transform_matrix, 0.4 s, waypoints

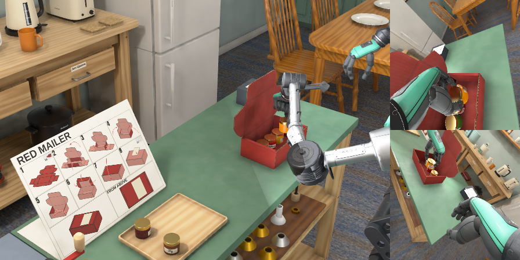R 384 -359 1016, -1 0 -100, 86 50 0, 31, tips 15 24 125, 21 70 125, 4 70 125, -12 70 121, -27 72 109. L 511 -39 933, 0 1 -100, -53 85 1, 23, tips 15 -21 124, 14 -72 125, 6 -45 63, -10 -43 56, -22 -42 50. Base. Camera -76 1454 1805, 47 -72 -50, -83 -55 1
right matrix: -0.503 0.864 -0.006 0.384 0.865 0.503 0.001 -0.359 0.004 -0.004 -1.000 1.016; gripper: 0.031; thumb: 0.015 0.024 0.125; index: 0.021 0.070 0.125; middle: 0.004 0.070 0.125; ring: -0.012 0.070 0.121; little: -0.027 0.072 0.109
left matrix: -0.845 -0.535 -0.005 0.511 -0.535 0.845 0.010 -0.039 -0.001 0.011 -1.000 0.933; gripper: 0.023; thumb: 0.015 -0.021 0.124; index: 0.014 -0.072 0.125; middle: 0.006 -0.045 0.063; ring: -0.010 -0.043 0.056; little: -0.022 -0.042 0.050
base: 0.000 0.000 0.000

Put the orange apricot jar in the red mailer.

right matrix: -0.503 0.864 -0.006 0.384 0.864 0.503 0.002 -0.358 0.005 -0.004 -1.000 1.016
left matrix: -0.872 -0.490 0.000 0.507 -0.490 0.872 0.003 -0.053 -0.001 0.002 -1.000 0.920; gripper: 0.008; thumb: 0.015 -0.040 0.120; index: 0.017 -0.054 0.121
